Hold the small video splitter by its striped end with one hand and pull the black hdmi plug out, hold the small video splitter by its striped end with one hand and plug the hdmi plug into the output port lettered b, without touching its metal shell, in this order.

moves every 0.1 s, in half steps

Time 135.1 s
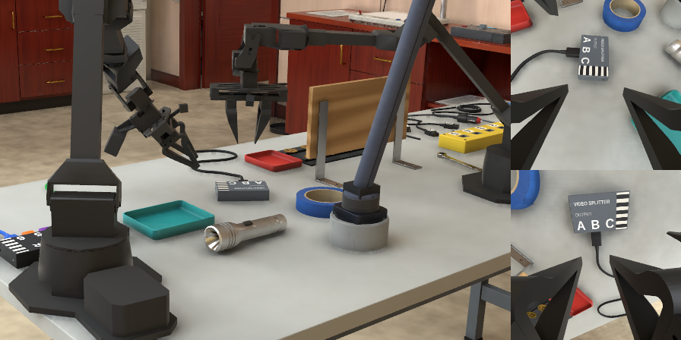C517 R500609663499600505400499493033 L476616645564576505512497401066

done
